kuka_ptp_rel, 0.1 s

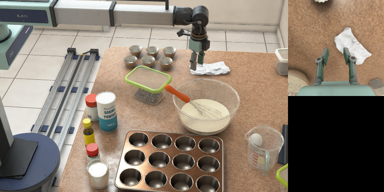R joints 1 91 221 221 1 -90 31, 953 -13 960, 0 1 -100, 52 85 1, 45. Torso joints 690. Base. Camera 933 -1505 1988, -11 77 -63, 99 12 -3

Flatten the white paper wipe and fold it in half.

PTP_REL {A1 -0.24, A2 0.03, A3 3.7, A4 3.7, A5 0.10, A6 0.14, A7 4.02}
GRIP(39.8)
